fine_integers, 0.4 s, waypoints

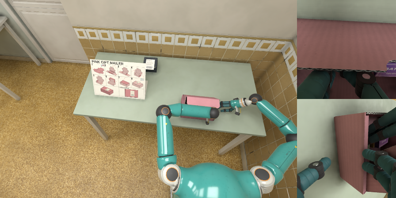R 571 -147 70, 6 68 -74, 6 73 68, 50, tips 0 -34 145, 12 33 147, -12 33 147. L 556 -33 46, 48 -3 -88, 7 100 1, 0, tips 0 -17 141, 12 -19 157, -12 -21 158. Base. Camera -15 303 1174, 51 6 -86, 6 -100 -3
57064,-14720,7010,1194,28963,11308,4973,0,-3387,14529,1151,3297,14659,-1151,3296,14659,55595,-3254,4567,992,26425,-142,0,0,-1745,14060,1152,-1873,15737,-1151,-2134,15764,0,0,0

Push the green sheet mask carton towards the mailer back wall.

57031,-14698,6355,1204,29107,11077,3495,0,-3391,14523,1151,2724,14575,-1152,2832,14630,55617,-3194,4144,995,26513,-153,0,0,-3388,12577,1152,-1418,15717,-1151,-1857,15765,2,1,0
